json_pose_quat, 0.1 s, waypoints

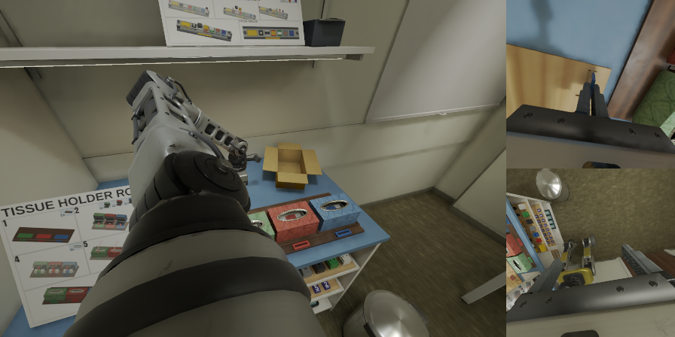R 338 -221 518, 0 0 -100, 0 -100 0, 110. L 184 615 63, 0 0 -100, -3 -100 0, 5. Base. Head 72 35. Camera 68 83 564, 26 77 -58, 95 -31 0
{"right": {"position": [0.338, -0.221, 0.518], "rotation": [0.000, -1.000, 0.000, 0.000], "gripper": 0.110}, "left": {"position": [0.184, 0.615, 0.063], "rotation": [0.001, 1.000, -0.013, -0.001], "gripper": 0.005}, "base": [0.000, 0.000, 0.000], "head": [1.251, 0.619]}

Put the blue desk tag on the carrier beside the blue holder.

{"left": {"position": [0.225, 0.554, 0.104], "rotation": [-0.003, 1.000, -0.018, 0.000], "gripper": 0.000}, "head": [1.248, 0.618]}
